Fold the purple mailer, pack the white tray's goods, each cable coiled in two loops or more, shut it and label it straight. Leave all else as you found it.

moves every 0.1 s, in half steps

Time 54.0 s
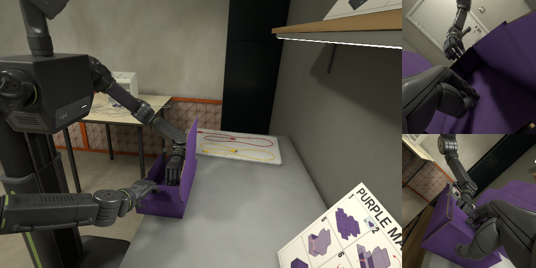C524 R458628402523586546526449582040t513514604i518567605m503566605r490567602l477569592e388570326 L470643442493588453517548586000t512459598i522459605m503459603r490458602l477456592e426598529

hold
R502504502
hold
Li500499500
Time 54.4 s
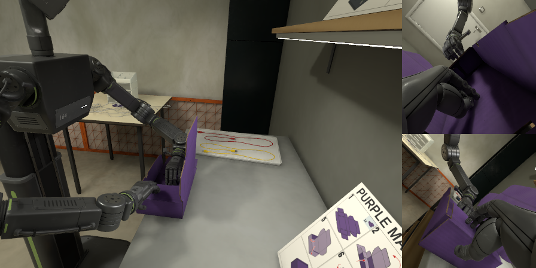C524 R458628401523584549521447582042t513513604i518567605m503567605r490567602l477569592e388572327 L470643442493588453517548586000t512459598i522459605m503459603r490458602l477456592e426598529

R502500500500500500500 L502500500500500500500i500499500
Li500499500
Ri500498500m500499500 Li500499500
hold
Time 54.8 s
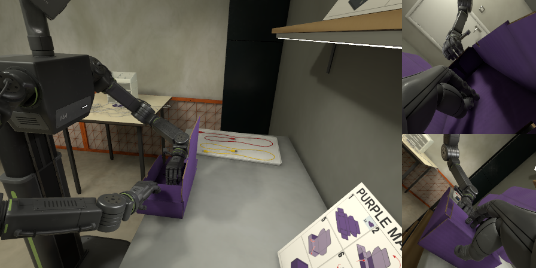C524 R458627401523584549521447582042t513512604i518567605m503567605r490567602l477569592e388572327 L470643442493588453517547586000t512460599i521460605m503460604r490458602l477456592e426598529

L498502502
Rm501498500
hold
R496504504500498500500 L496508500500502502500i501499501
R498506506500496500500t500501500m500498500l500499500 L494516500500502504500
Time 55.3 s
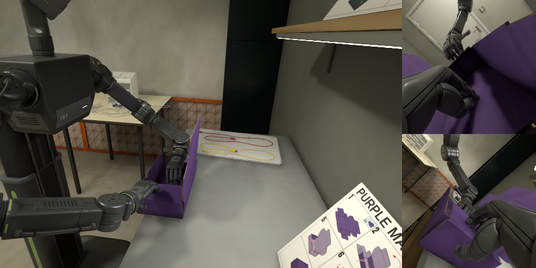C524 R458627401523584549521447582042t513512604i518566605m504567606r490567602l477569592e388572327 L471643442493588453517547586000t512460599i521460605m503460604r490458602l477456592e426598529

R498506506502492498500t500505500i500495500m500494500r500495500l500495500 L494518500500502506500
R502506506506490494500e501526512
R504506506511490491500t500504500i501500500m500499500r500495500l500495500
R503506508515492489500i500498500m500499499r500496500l500496500
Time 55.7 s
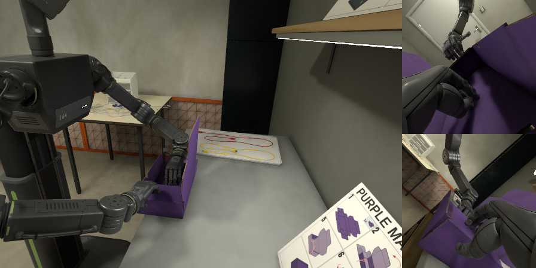C524 R458627402523582553516443581035t513517604i518564605m504564606r490562602l477564592e388575328 L470643442493588453516548586000t512459599i522459605m503459604r490458602l477456592e426598529

R503504508511494493500t500506499i500496499m500498499r500497500e497532516
R505502508506492502500e503522512
R508500507495490514500e519512511
R512496505486486525500
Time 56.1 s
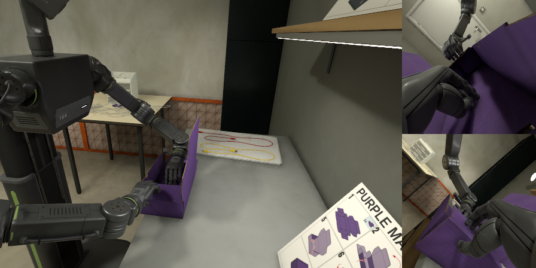C524 R459627403521579557512440579029t513521604i518563605m504562605r490559602l477561592e389579330 L470643442493588453516548586000t512459599i522459605m503459604r490458602l477456592e426598529

R512496505484488527500
Ri500498500 Li499500500
R504500500493496510500t500501500
hold
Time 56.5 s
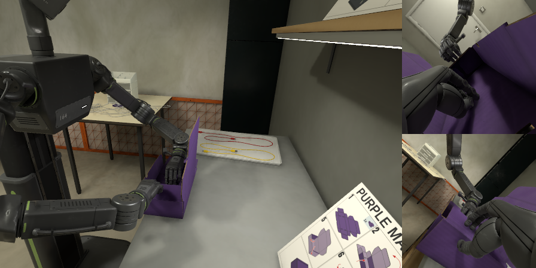C524 R460627403509585552514447584028t513522604i518561605m504563605r490559602l477561592e393577331 L470643442493588453516548586000t512459599i521459605m503459604r490458602l477456592e426598529

Li500501500
R502502502
hold
R508506505490500501500
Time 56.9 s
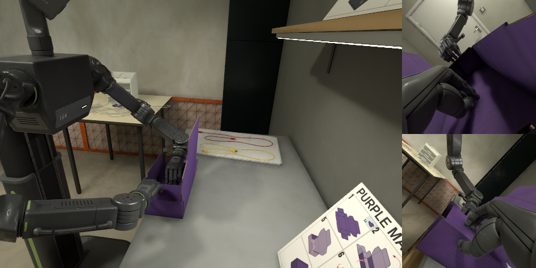C524 R460627403508585552514447584028t513522604i518561605m504563605r490559602l477561592e394577331 L470643442493588453516548586000t512459599i521459605m503459604r490458602l477456592e426598529

R517510507478500504500 Li499501500
R521516510467498506500
R519526507465496505500r500499500 Lt495502501
R514534505470494504500
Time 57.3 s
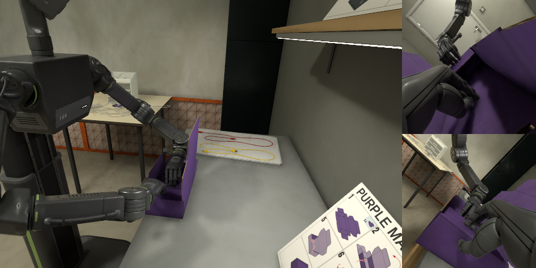C524 R462629404506591540514459590028t513522604i518561605m504563605r490560602l477561592e398575332 L470643442493588453516548586000t512459599i521459605m503459604r490458602l477456592e426598529

R508540503478492502500
R506544502484488503500t500503500i500496500m500496500l500497500
R504548500490486501500
R504546500490486501500t500503500l500497500
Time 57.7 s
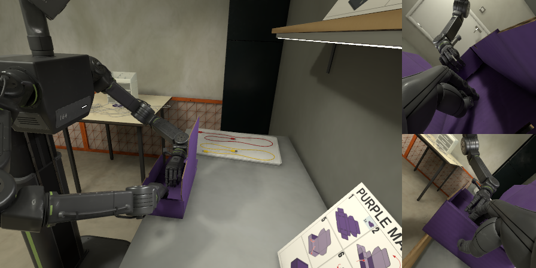C524 R463635404503595531509469595025t513523604i518561605m504561605r490560602l477559592e402576334 L470643442493588453516548586000t512459599i521459605m503459604r490458602l477456592e426598529

R502544500488486501500t500505499i500495500m500497500l500497500
R502534498488488501500t500507498i499494499m500496499r500498499
R500520498t500508498i499493499l500498500
R500508494t500508498i500491498m500495499l500499500
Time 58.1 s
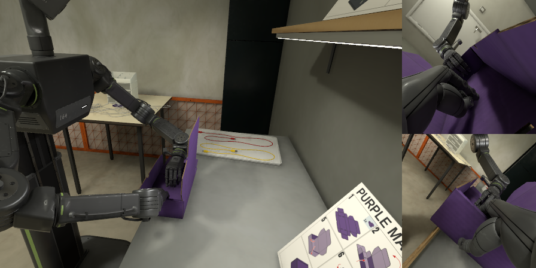C524 R464640404500596526502474596022t513525603i517560605m504560605r490558602l477556592e405577337 L470643442493588453516548586000t512459599i521459605m503459604r490458602l477456592e426598529

R499506492t500509498i500490498
R499504492t500510497m500494499
R499502490t500510497i500488497
R499500490t500511497
R499498492t501511496i500486496m500493498r500498500
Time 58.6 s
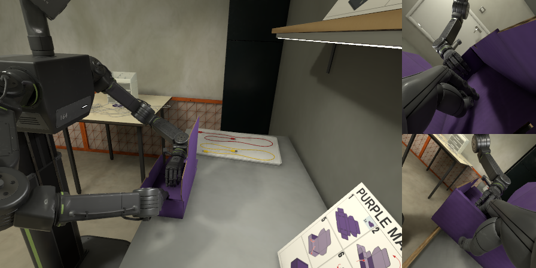C524 R463639403500597526502474597021t513527603i518561606m503560605r489559602l477557592e405577337 L470643442493588453516548586000t512459599i521459605m503458604r490458602l477456592e426598529

R499496492t501512496m500492498
R499494492t501513495i499485496r500497499l501498500
R499490492t501514495i499484496m500491497r500496499
R500488494t501515495
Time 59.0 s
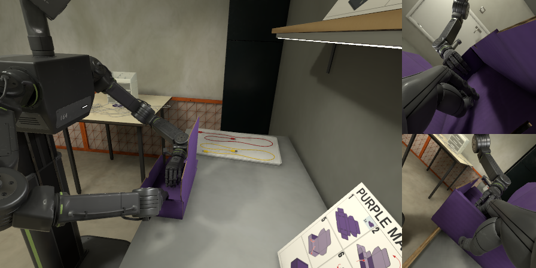C524 R463639403500597525502475597020t513527603i517560605m503559605r489558602l477556592e405577337 L470643442492588453516548586000t511459599i521459605m503457604r490458602l477456592e426598529

Rt501517494i500483496m501490497
Rt501519493i500483495l500498500 L496516502
Rt501520492i500482495m501490497
R500492496t501521491i500482494
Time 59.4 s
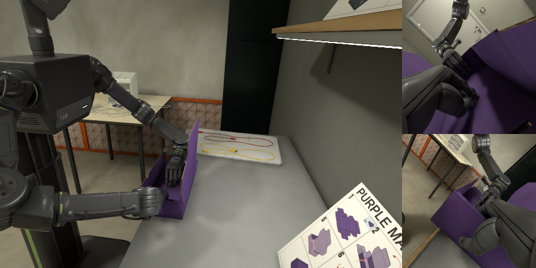C524 R463639403500597525502475597019t513527603i517559606m504558605r489557602l477555592e405577336 L470643442492588453516548586000t511459599i521459605m503457604r490458602l477456592e426598529

Rt501522490i500481494m500490496r501497500l500498499 Li499502499
Rt502524489i499481493m500489496l500497499
hold
Rt502525489i499482494r500497499
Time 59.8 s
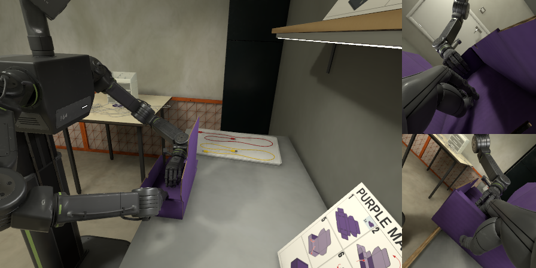C524 R463638402500597525502475597011t513530603i517554604m503553604r490554602l477553591e405576336 L470643442492588453516548586000t511458599i521458605m503457604r490458602l477456592e426598529

Rt502525488i500482494m501491497r500497499 Lt496502501
Rt503526488
R502490502t503526487i500483493m500492497r500498500
R502488504t503526487i500485494 Lt496503501i498503499
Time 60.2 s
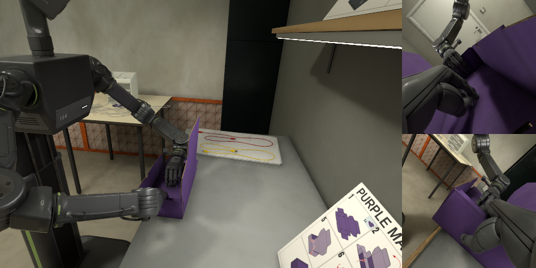C524 R463638402500597525502475597004t513532603i517550604m504549603r490551601l477552591e405576336 L470643441492588452516548586000t511458599i521459605m503458604r490458602l477456592e426598529

Rm500494498
Rt503526486r500498500
Rt502527486i499485494m500493498 Lt496502502i499503499
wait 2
Rr500499500 Lt496503501
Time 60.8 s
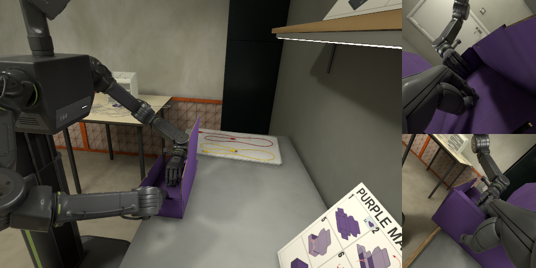C524 R463638402500597525502475597004t513532603i519549604m503548604r490549601l477552591e405576336 L470643442492587452516548586000t511458600i520458605m503457604r490458602l477456592e426598529

hold
R502500506494498500500e510492503
R501506508490496499500e516490505 L496520502
R501510510t502528485r500498500
R501512510
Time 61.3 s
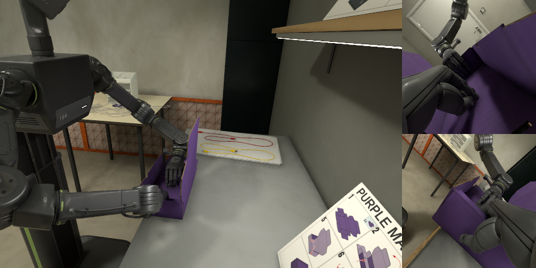C524 R463639402500598521501479598004t514532603i519549604m503547604r490548601l477552591e406575336 L470643442492588453516548586000t511458600i520459605m503457604r490458602l477456592e426598529

R501514508 Lt496503500
R501514508
R499510508t501527486i498486494m501494497r500498499
R499506508 L494518502
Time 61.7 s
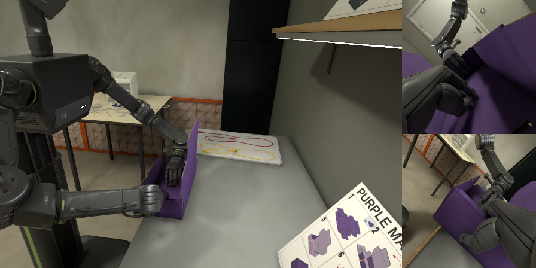C524 R463639402500598521501479598004t514532603i519549604m503547604r490547601l477552591e407575337 L470643441492588452517548586000t511459599i520459605m503458604r490458602l477456592e426598528

R493504510500498500500 L488518503
R489504509500496500500 L482518503
R485506509 L474518504502498502500
R481506509500496502500 L472518504502496502500
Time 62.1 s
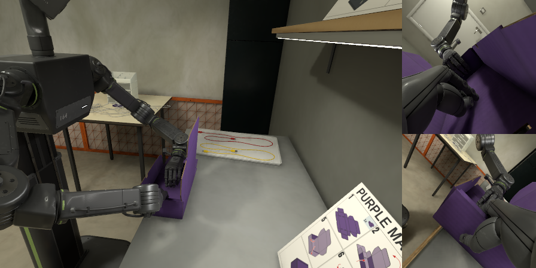C524 R463639402500598521500479598004t514532603i519549604m504548604r490547601l477552591e406575336 L469643442492588452516548586000t511459599i520460605m503458604r490458602l477456592e425598529

R483506507500496502500 Li500501500
L482518503
hold
hold
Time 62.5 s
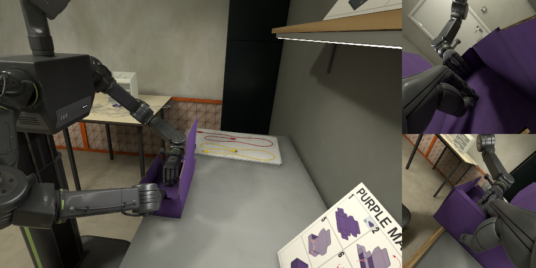C524 R462639403500598521498479598004t514532603i519549605m504548604r490547601l477552591e406575336 L467643442493587452515548586000t511459599i520460605m502458604r490458602l477456592e424599531

hold
hold
R496506504t500519491i498489496m500495497r500499500
Rt500506498i499497499m500498499
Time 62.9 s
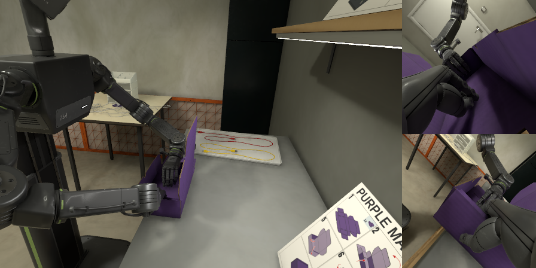C524 R461639403499598521498479598004t513532603i518549605m504548604r490547601l477552591e406575336 L467643442493587452515548586000t511459599i520460605m502457604r490458602l477456592e424599531

Rt500499500i501500500m500501500r500501500l500501500
Rt500499500i501501500m500501500r500501500l500502500
Rt500499500i501502500m500502500r500502500l500503500 Lt496502500
Rt500498500i500502500m500503500r500503500l500503500
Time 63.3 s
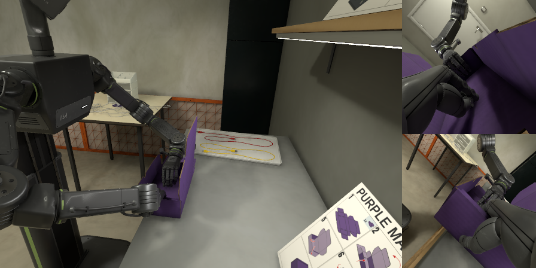C524 R461640403499598521498479598009t513529603i519551605m504550604r490549601l477554591e406575336 L467643442493588452515548586000t511460600i520460605m502457604r490458602l477456592e424599531

Ri500502500r500503500l500501500
hold
Ri500499500
hold
R500492502
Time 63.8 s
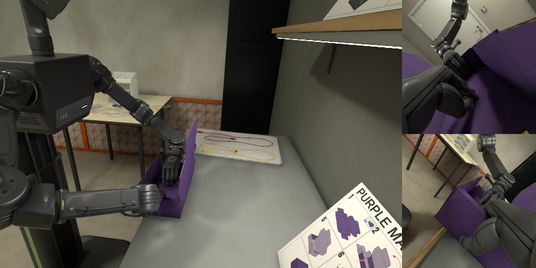C524 R461640403499598521498479598012t513528603i519552605m504552604r490551601l477555591e406575336 L467643442493588452515548586000t510461600i520460605m503457604r490458602l477456592e424599531

R500464502
R500434502
R500410502 Li499501499
R502404500500502500500
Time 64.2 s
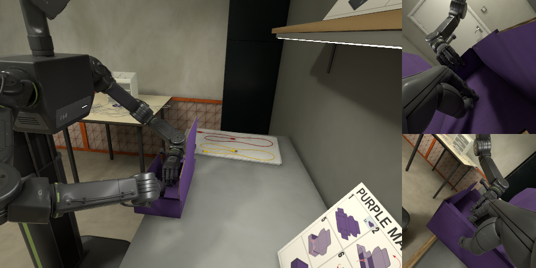C524 R461630403499598521498479598012t513527603i519552605m504552604r490551601l477555591e405572334 L467643442493588452515548586000t510461600i520461605m503457604r490458602l477456592e424599531

R507426492500506500500e495462482
R513454485500512500500t501501499 Lt497500500
R520482479500518500500t500499500i500501500r500501500
R522500478500520500500t500498501m500501501r500502500l500501500
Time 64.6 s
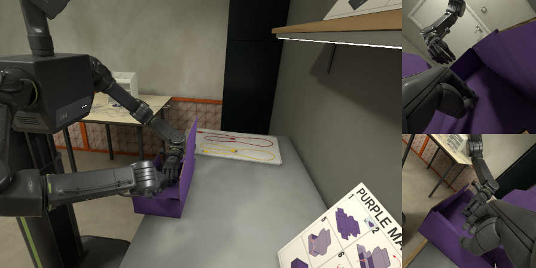C524 R463622401501598520505480598012t513527603i519552605m504552604r490552601l477555591e404567331 L467643442493588452515548586000t510461600i519461604m503457604r490458602l477456592e424599531

R517514483t499497501i499502500m500502501r500502501
R509522491r500502501
R502524496500504500500
R500524500l499500501
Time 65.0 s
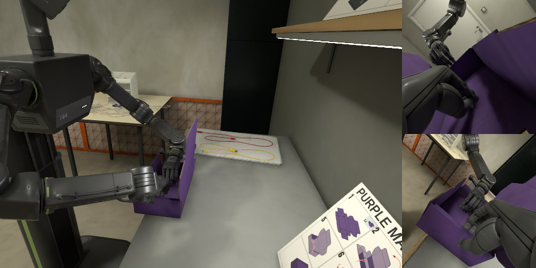C524 R465625400502598521510479597016t513525604i518554605m504554604r490554602l477556591e403568331 L467643442493588452515548586000t510461600i519461604m502457604r490458602l477456592e424598531

R500524500 Li500501500
R500526498
R500530498i500501501 Lt497501500
R500532498m500501503
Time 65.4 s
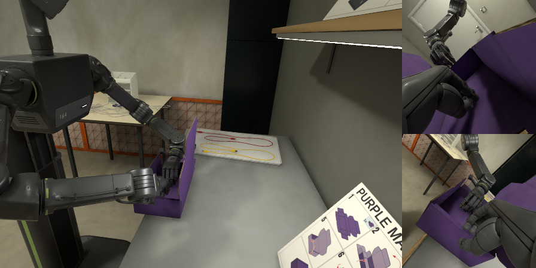C524 R465625400503598522510478597016t513525604i518553605m504554603r490554602l477556592e403569332 L467643442493587452515549586000t510461600i520460605m502457605r490458602l477456592e424599531

Rm499501503 Li499502499
Rm499501504
Ri500502501
Lt498500500m501503500
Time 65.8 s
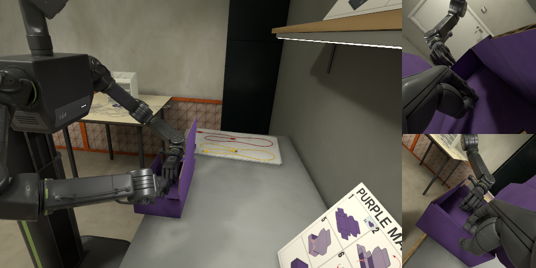C524 R465625400503597522510478597015t513525604i517553605m503553603r490554602l477556592e403569332 L466643442493587452515549586000t509462600i519460605m502456605r490458602l477456592e424599531

Ri500503501m499502505
R500528496
R500520496m499503506
R500512496
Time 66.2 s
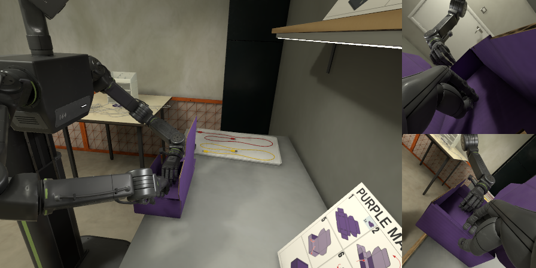C524 R465625400503598522510478597016t513525604i517554605m503553604r490554602l477556592e403569332 L466643442493587452515549586000t509462600i519460605m503456605r490458602l477456592e424599531

R500512496i501503501
Ri500501500m500504505
Ri500499499
hold
R500516500i500499500
hold
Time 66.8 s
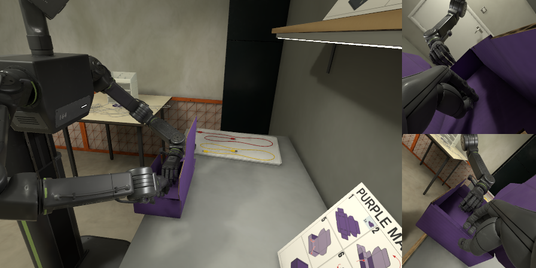C524 R465624399503598521510478597017t513525604i518555605m503553606r490554602l477556592e403568331 L466643442493587452515549586000t509462600i519460605m503456605r490458602l477456592e424599531

R500510502t500502501i500498501m500496501r500496500l500495500 L498510500
R502482506496500502500t500503501i500495500m500493500r500495500l500494500 L498480500
R506460521494504502500t500504500i500494500m500492499r500495500l500494500 L496446504502494502500
R517458567486516503500t500506499i500493499m500491498r500494500l500494500e543474515 L493418514500474502500
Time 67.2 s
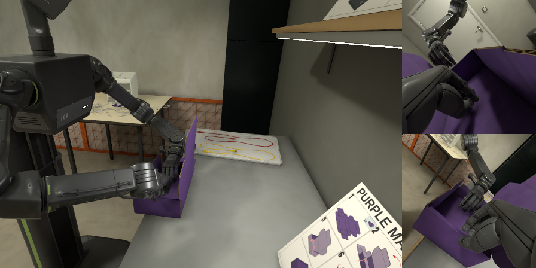C524 R466622401502598519511481597007t513528605i518550606m503546606r490549602l477550592e403567331 L467639442493588453513548587000t508462600i519461604m503457606r490458602l477456592e424598533

R522480610480526504500t500506500i500494500m500494499r500495500l500494500 L486406531498450500500e469454596
R525534624482528503500t500504500i500494500r500494500 L479408545498432500500e455440611
R526582610488526501500t500504500i500495500 L472414550494422498500e444438606
R518612574496518500500i500497500 L460426545488422497500e405478583
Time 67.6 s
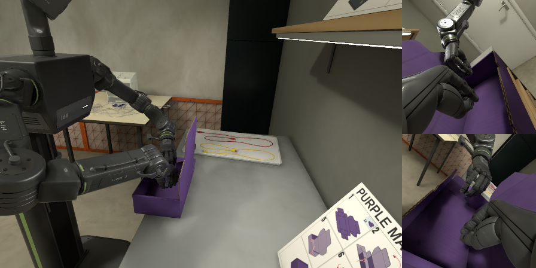C524 R470627418502600510526490596000t513533605i518543606m503542605r490543603l477545592e414567338 L465626450511588454481547586000t508462600i519461604m503457606r490458602l477456592e418590549

R509618541t501510496i499494497m500497498 L445438540481424493500e356532547
R501604516t502522490i499487494m500494496 L425458542477424486500e298570515
R498582506t503526487i499485493m501493496l500499500 L410478551473422480500e243580479
R496552502t503516493i498492496m501497498 L401494563474420478500e194568431
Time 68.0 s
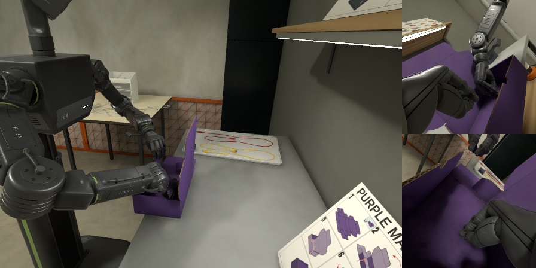C524 R471642422502599510528489595000t511540602i518538604m504540604r490542602l477544592e417575345 L454619455536580452454560565000t508462600i519461604m503457606r490458602l477456592e391597554

Rt502503499i498499500m500499500 L400508573474418478500e170534383
Rt503511495i499494497m500497499 L427534585479424480500
Rt505522488i499488494m500493497 L463562595487432483500
Rt506526484i498485492m501492496 L500586602491442483500
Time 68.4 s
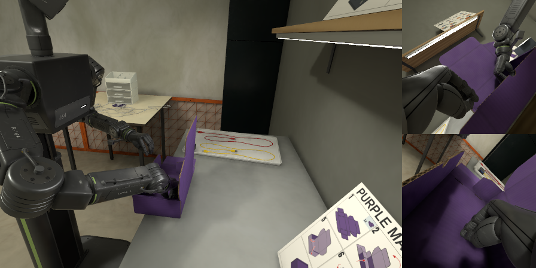C524 R471642422503599511528489595000t510541602i517538604m503540604r490542602l477544592e417576346 L444622468561569461441573536000t508462600i519461604m503457606r490458602l477456592e346601537

L526600602495452486500
L555586574497482492500
L579562538502516502500
L596536501505546508500
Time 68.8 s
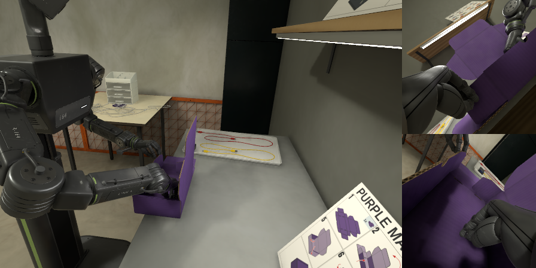C524 R471643422503599511528489595000t511541602i518538604m504541604r490542602l477544592e417576346 L453634478567565463443576530000t508463600i519461604m503457606r490458602l477456592e345603532

R496520498498500502500 L600522475509566511500
L586516454513572513500
Ri498487493 L569516443519574515500
L543516433523576516500e746406561
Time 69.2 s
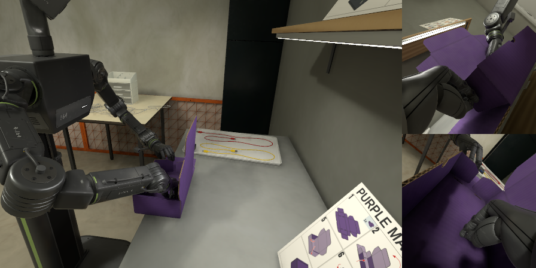C524 R471643422503599510529489595000t511541602i518537604m504540604r490542602l477544592e417576346 L465637468544570444456571555000t508463600i519463604m503457606r490458602l477456592e383598553

L520518427525580514500e731400520
L495518429521580512500e693412489
L473516438514578507500e651432471
L456514449506572502500
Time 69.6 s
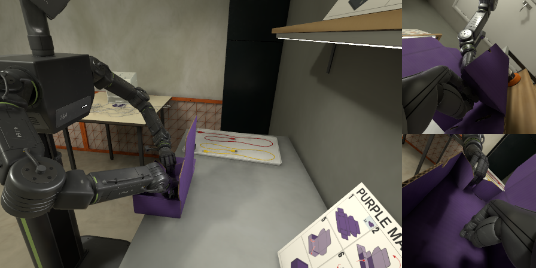C524 R471643422503599510529489595000t511541602i518537604m504540604r490542602l477544592e417576346 L463639456516577438481564575000t508463600i519462604m503457606r490458602l477456592e415585554

L443510456500564502500
L448506468498548500500
hold
L498500506502502500500
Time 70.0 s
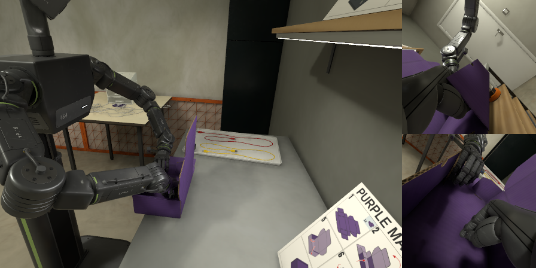C524 R471643422503599510529489595000t511541602i517537604m504540604r490542602l477544592e417576346 L456640452500576436500564576000t508463600i519462604m503457606r490458602l477456592e424583550

L528498532504476502500t500492497i499503499m500504497
L542496555506450500500t503481492i498509496m501508496
L545494572504434500500t505472485i497514493m501511494
L526492578498426498500t506474486i499513493
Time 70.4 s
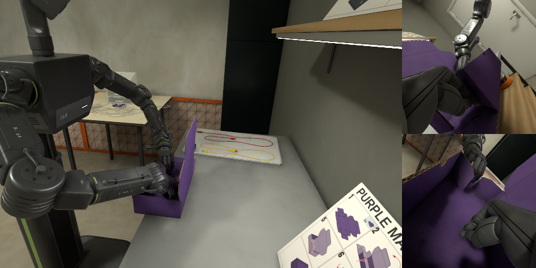C524 R471643422503599510529489595000t511541602i518537604m504541604r490542602l477544592e417576346 L462639460516578439480563575000t508457600i516466602m505454607r490458602l477456592e418582555

L506490583490422495500t507475486e341546540
L492492576490434495500e344546524
L490498555494456496500t506477486e387532511
L494502532498476498500t506480489i500507496m497513493e438518503
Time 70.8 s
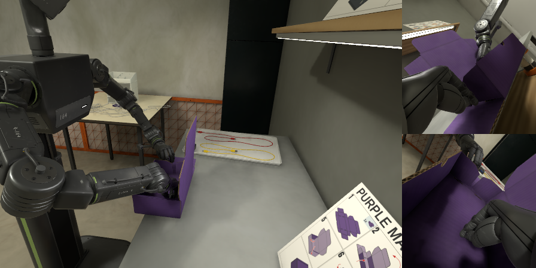C524 R471643422503599510529489595000t511541602i517537604m504541604r490542602l477544592e417576346 L462638471536574444459567562000t509456600i517467602m507453608r490458602l477456592e396588560

L499502512t504487495i500503498m497511495
Lt503496499i501498499m498508496
Lt503504503i502494501m500505498
hold
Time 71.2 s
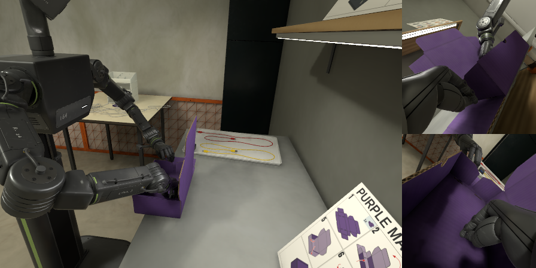C524 R471643422503599510529489595000t511541602i517537604m504541604r490542602l477544592e417576346 L462638472538574445457567560000t508458602i518463602m502453608r490458602l477456592e393589560

hold
hold
Lt502503501
hold
L498498500i501498501
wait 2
L500500498
hold
